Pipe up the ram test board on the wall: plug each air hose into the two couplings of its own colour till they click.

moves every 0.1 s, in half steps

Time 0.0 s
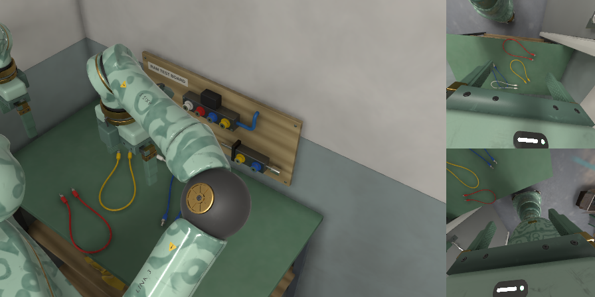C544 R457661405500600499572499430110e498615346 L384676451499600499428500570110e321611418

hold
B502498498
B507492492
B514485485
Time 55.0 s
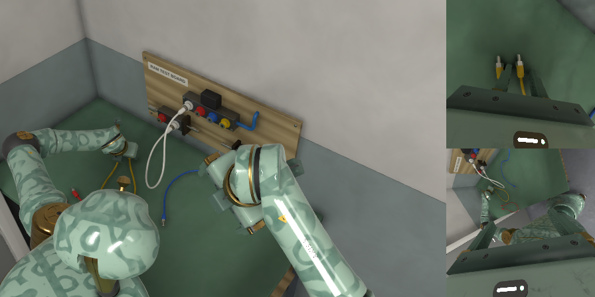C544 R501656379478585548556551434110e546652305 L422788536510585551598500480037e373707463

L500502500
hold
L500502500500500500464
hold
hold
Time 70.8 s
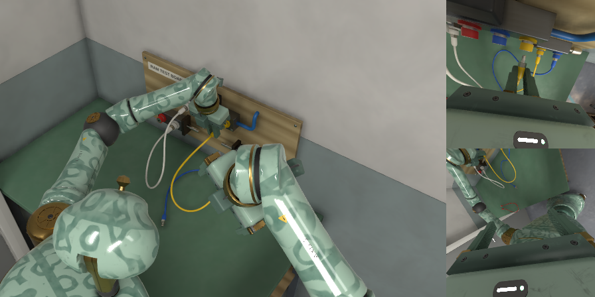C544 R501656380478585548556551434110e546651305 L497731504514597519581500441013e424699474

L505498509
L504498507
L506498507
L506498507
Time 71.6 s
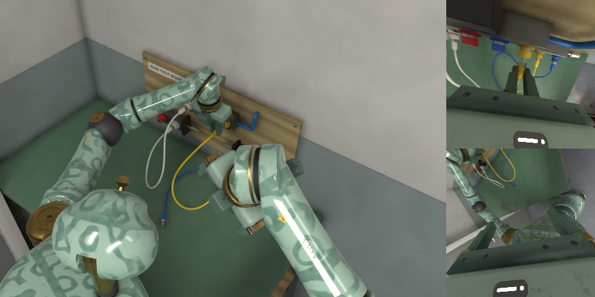C544 R501656379478585548556551434110e546651305 L498731506514597519581500441013e426699473

L510500514
L513500519503500497500
L514502521505500497500
L517502524507500496500
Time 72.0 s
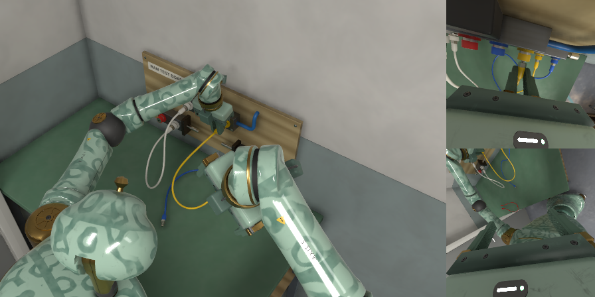C544 R500655379478585548556551435110e546651305 L499731508514597519581500441013e429698473

L518502528
hold
L511502520503500497500
L507502512
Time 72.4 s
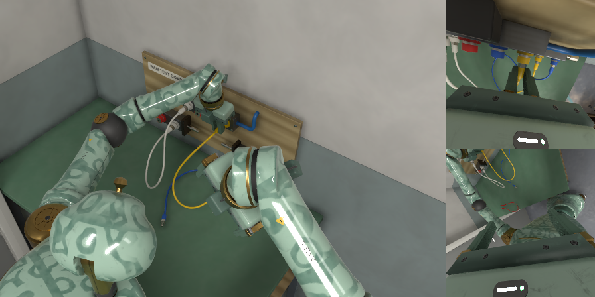C544 R500655378478585548556551435110e546651305 L500731509513597519581500441013e430698472

L501502504
L500500500
L497500497
L499498496502502499500
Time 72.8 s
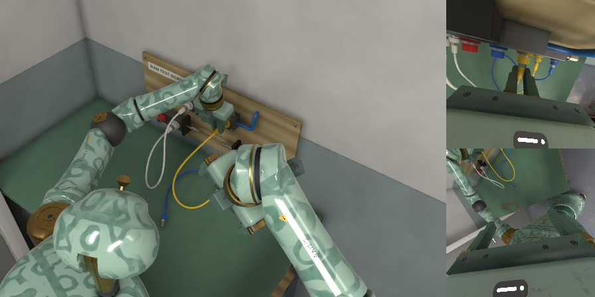C544 R501656380478585548556551434110e547651305 L500731509514597520581500441013e428698473

L499498496
hold
L499498496500500500500
hold
L497498497500500500516
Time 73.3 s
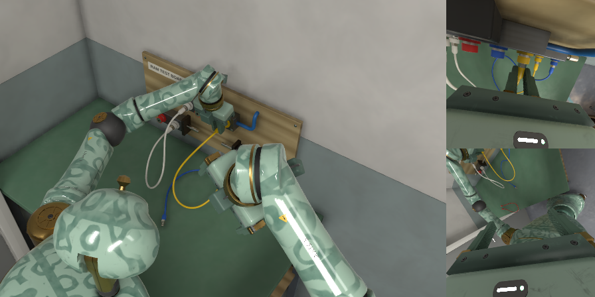C544 R501656380478585548556551434110e546651305 L500731509514597520581500441013e428698473

hold
L497498497
hold
L499496498
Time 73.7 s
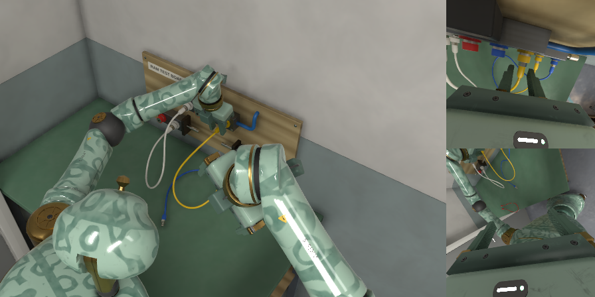C544 R501656380478585548556551434110e546651305 L500731508514597520581500441029e428698473

L495480495498502501500
L485464490498506501500
L459460480497526503500
L436468471497548505500
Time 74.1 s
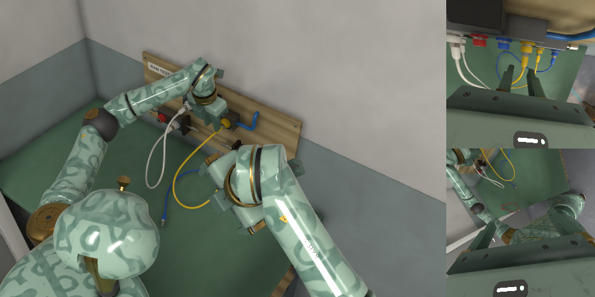C544 R501656379478585548556551434110e546651305 L494724505515598516572500430029e424695473

L427496468497568503500
L429526467499582502500
L433548468501588502500
L435558468500588500500
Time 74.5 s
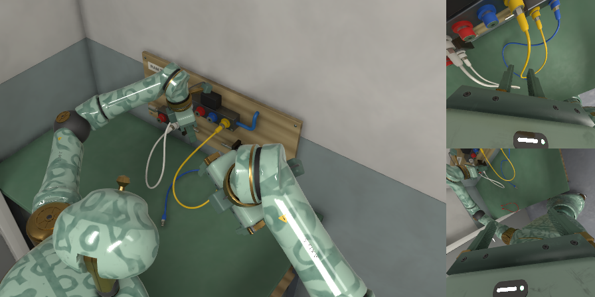C544 R501656380478585548556551434110e547651305 L479730498520598505519501402029e405698474

L439564467498588499500
L443568466498588499500
L446572467499588498500
L449576466499588498500
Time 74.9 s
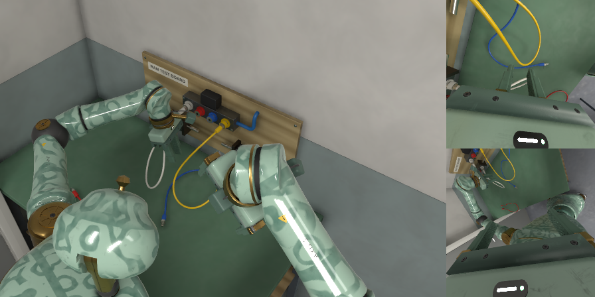C544 R501656380478585548556551434110e547651305 L466746491520597490454501411029e390703471

L453576465498586499500
L457576464497584497500
L462578460495574497500
L468580459495560497500
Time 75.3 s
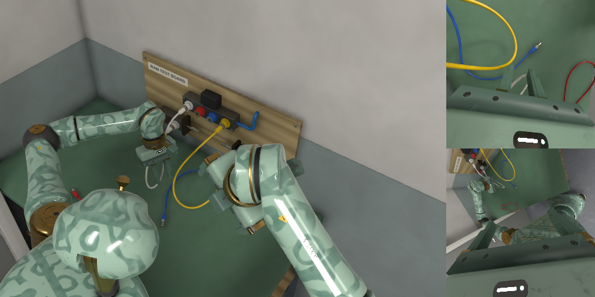C544 R501656380478585548556551434110e547651305 L458763482512596477412500453029e384706469

L481570460495536497500
L493554465495514497500
L502538475496504499500
L504526484
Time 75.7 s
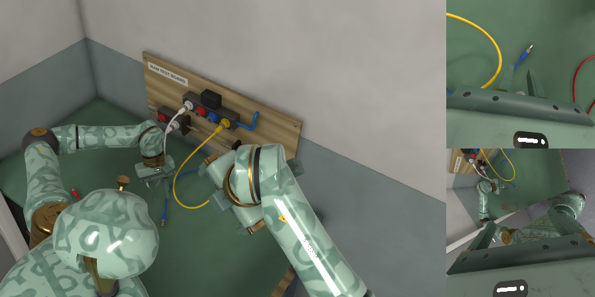C544 R501656380478585548556551434110e546651305 L456774476511595472407500463029e383708468

L502514493498500501500
hold
hold
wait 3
L502498499
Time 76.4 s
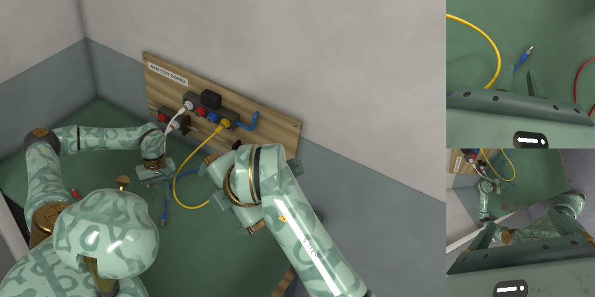C544 R501656380478585548556551434110e546651305 L457775475511595471407500463029e384709468

hold
hold
hold
L501514487500504500509
L502530477500508500500
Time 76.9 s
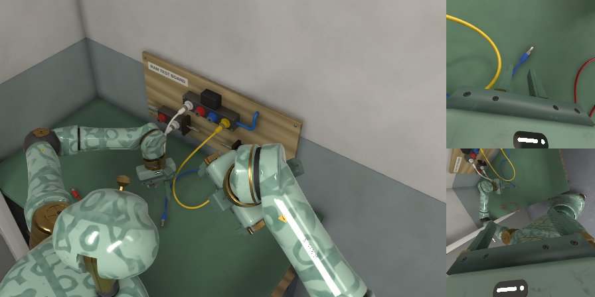C544 R501656380478585548556551434110e546651305 L457777474511595471407500464038e384709468

L503538472500512500500
L502540475500512500500
L501536481500508500500
L503530487
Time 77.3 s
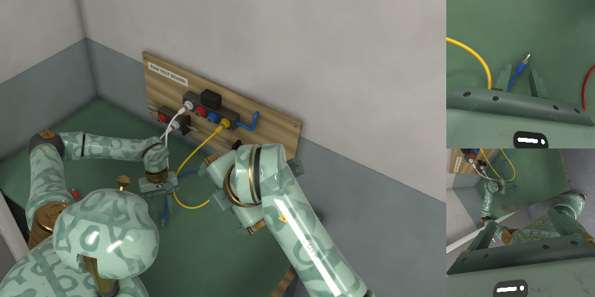C544 R501656380478585548556551434110e546651305 L458785469508595470404499472038e386712469

L501522489
L500514494
L499508498
hold
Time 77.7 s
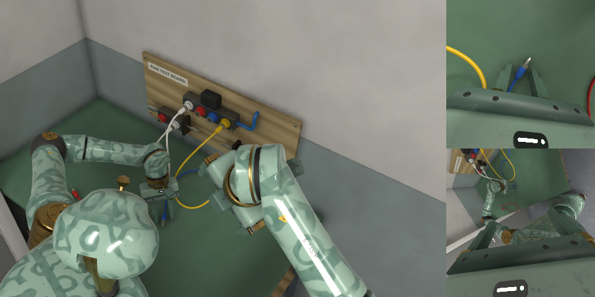C544 R501656379478585548556551434110e546651305 L458788468508595470404499472038e387713469

hold
hold
L500502500499500498463
hold
hold
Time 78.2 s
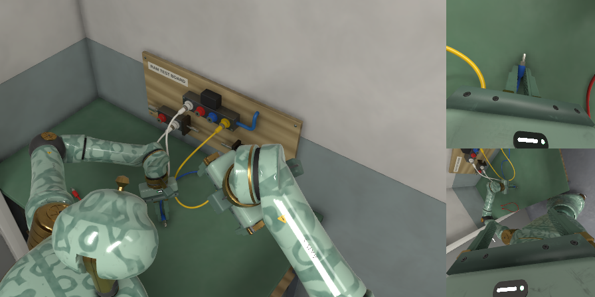C544 R500656379478585548556551434110e546651305 L458788468509595470404500472013e387713469

hold
L496492501
L488476503498498499500
L475452513491486496500
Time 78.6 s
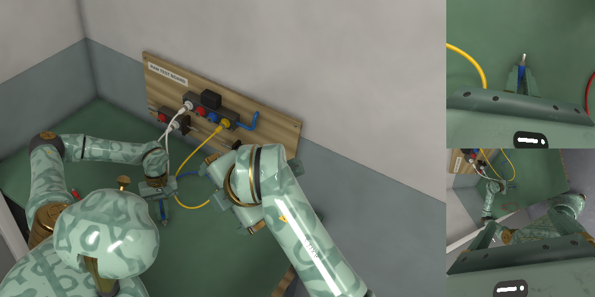C544 R501656380478585548556551434110e547651305 L457786468509595469404500471013e385712468

L455434526486464493500
L452426538485442492500
L466422542487424491500
L489420542492416494500
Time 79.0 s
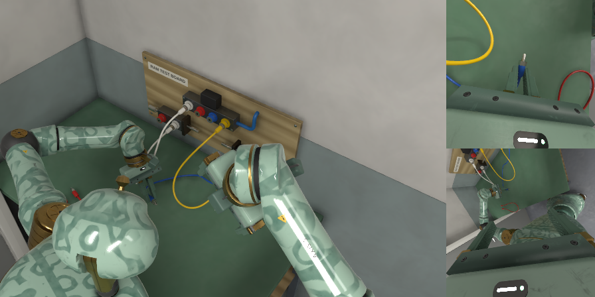C544 R501656380478585548556551434110e547651305 L448771476528591468424500435013e371704462

L508420544497412495500e457482470
L525420545499412496500e473494483
L537422544498412499500
L547424543499410502500
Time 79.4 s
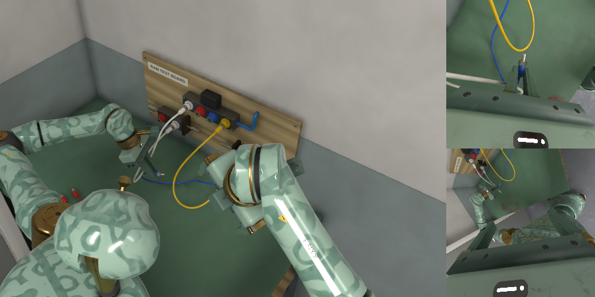C544 R501656380478585548556551434110e546652305 L452755484543590488472500404013e365701457

L556430541499412504500
L565436543498412507500
L570442543496412507500
L572448545496416507500e613500552
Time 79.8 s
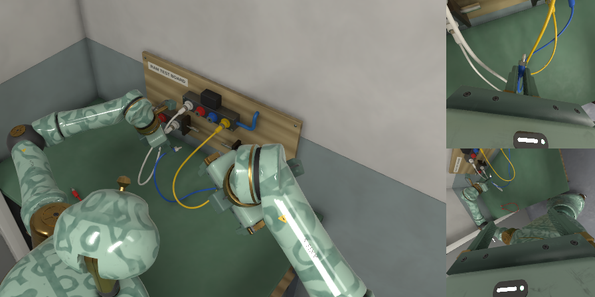C544 R501656380478585548556551434110e546652305 L464741494537592515538499408013e379703466

L575454548494424510500
L570464545492442510500
L560478540492466508500
L544486534495484505500
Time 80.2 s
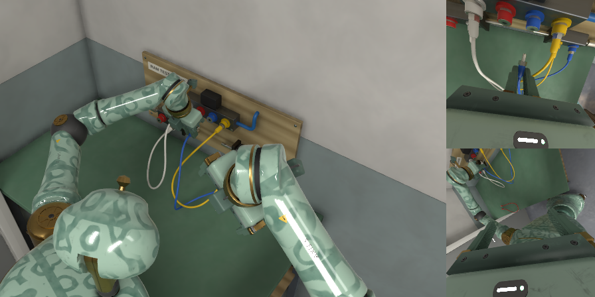C544 R501656380478585548556551434110e546651305 L482731505519595524579500439013e405700474

L528492526497494503500
L514498515
L506500507
hold
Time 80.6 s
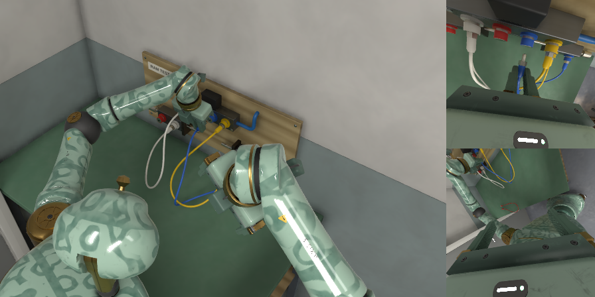C544 R501656380478585548556551434110e546651305 L486730510517596523581500441013e412699474

hold
hold
L503500503
L506502507
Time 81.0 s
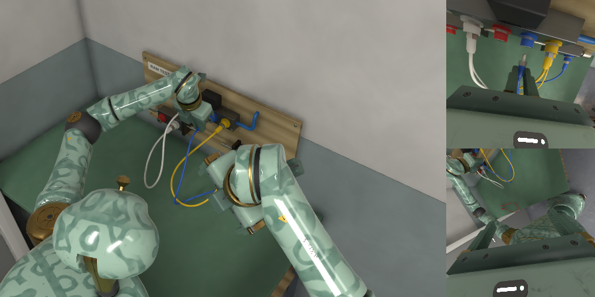C544 R501656380478585548556551434110e546651305 L486730510517596523581500441013e412699474

L506502509501500502500
L505500509
L506498507500500500500
L506498507
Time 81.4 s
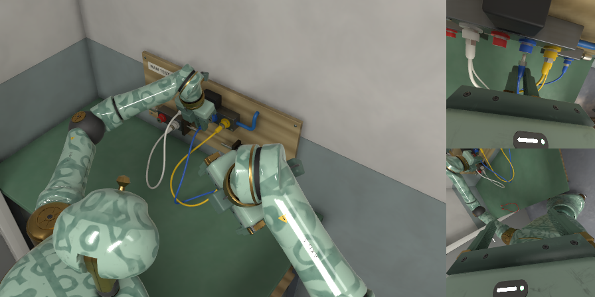C544 R501656380478585548556551434110e546651305 L488731512516596523581500441013e414699474

L506498507
L504498507
L503498505
hold
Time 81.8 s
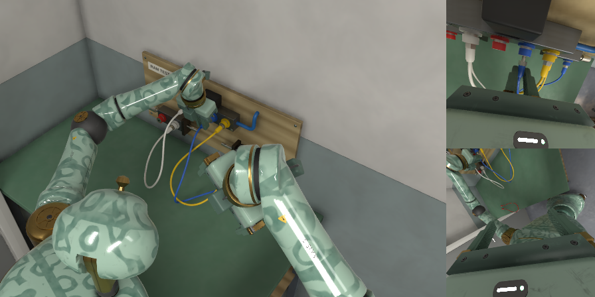C544 R501656379478585548556551434110e546651305 L488731513516596523581500441013e416698474

hold
L507500511
L513500517
L513500519503500497500
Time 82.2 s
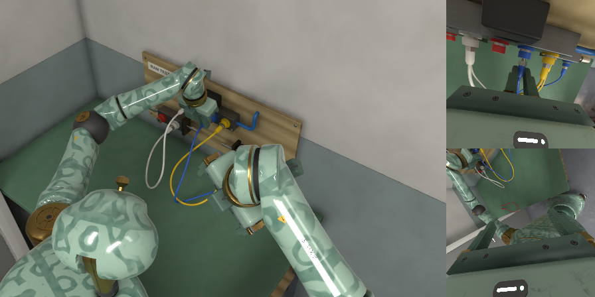C544 R500656379478585548556551434110e546651305 L489731514516596522581500442013e418698474

L516502523507500496500
L518502528509500495500
L517502524
L514502523505500497500
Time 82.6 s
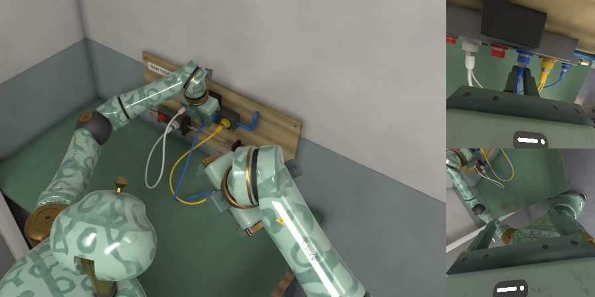C544 R500655379478585548556551435110e546651305 L490731516516596523581500441013e420698474

L511502520503500497500
L507502511
L501502504
L499500498503500497500
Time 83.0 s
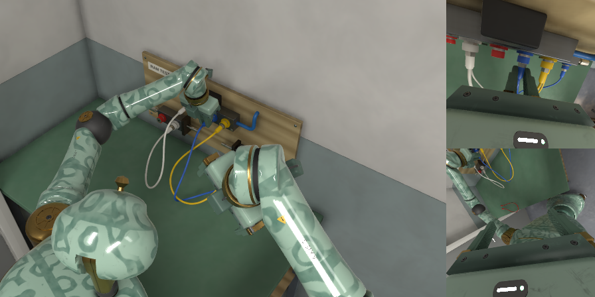C544 R501656379478585548556551434110e547651305 L490731516517596523581500441013e419698474

L497500495502500499500
hold
hold
hold
hold
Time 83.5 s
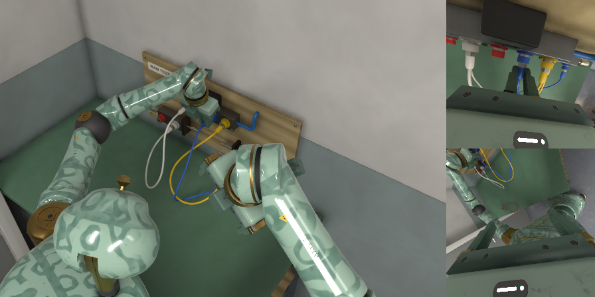C544 R501656380478585548556551434110e547651305 L490731516517596524581500442013e418698474

L498498494498500501516
hold
hold
hold
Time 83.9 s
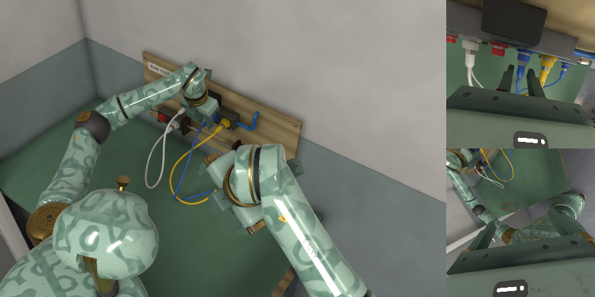C544 R501656379478585548556551434110e546651305 L490731515517596524581500442029e418698474

L498498499
L492482494
L480466487498500501500
L454456475497496503500
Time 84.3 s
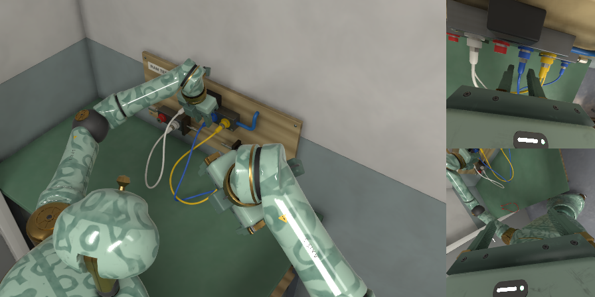C544 R501656380478585548556551434110e546651305 L489728514517596523581500441029e416697474

L427456466497488503500
L403470464496476501500
L389490465494464502500
L384510469494456502500
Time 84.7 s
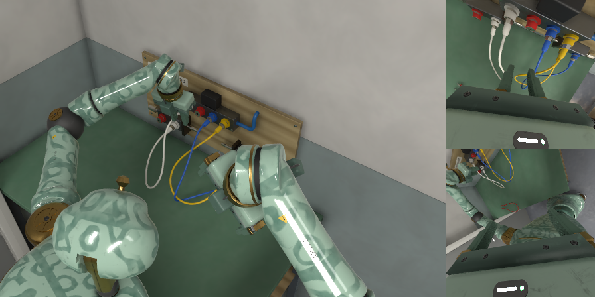C544 R501656379478585548556551434110e547651305 L469721506511597523590500456029e399695473

L383522473496454501500
L384532475496452501500
L384540477496452501500
L387548481496452501500
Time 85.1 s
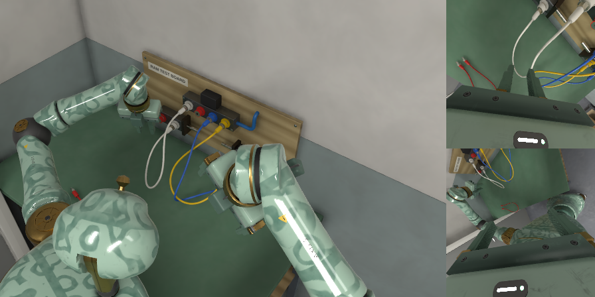C544 R501656380478585548556551434110e547651305 L444728501503597524600499490029e378699466

L389554480496452501500
L393558481498454501500
L396562482501454502500e429516442
L398566484499454502500e437524442
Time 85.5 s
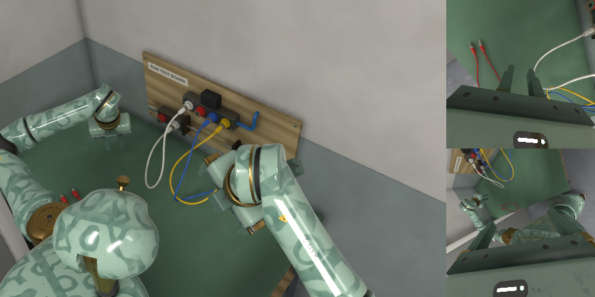C544 R501656379478585548556551434110e547652305 L420741497494597522597500526029e360702453

L401568485500454500500
L405574486500456500500
L409576485501462502500
L420576486503472503500
